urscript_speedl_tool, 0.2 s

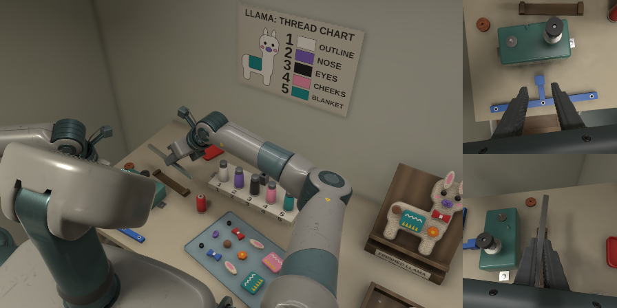R -195 815 913, -55 75 36, 69 16 70, 11. L -350 821 781, 14 96 22, 85 0 -53, 41. Base. Camera 921, -1 65 76, 100 1 0

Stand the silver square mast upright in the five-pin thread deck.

speedl(in_tool([0.006, 0.050, -0.143, -0.01, 0.18, 1.00]), a=5) # right
rq_move(255) # right
speedl(in_tool([0.000, 0.000, 0.000, 0.00, 0.00, 0.00]), a=5) # left
rq_move(174) # left
set_base([0.000, 0.000, 0.00])
